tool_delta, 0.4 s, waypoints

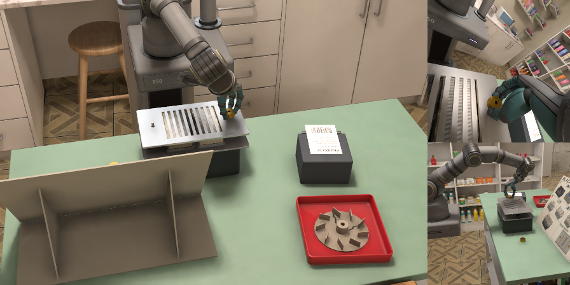R 34 829 1122, 0 100 -1, 56 1 83, 20, tips 12 22 104, 21 55 105, 5 55 105. Base. Camera 1748, 0 64 77, 100 0 0

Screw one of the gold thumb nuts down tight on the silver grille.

R501500499499500629486t504528488i497484495m500489495 B500500500
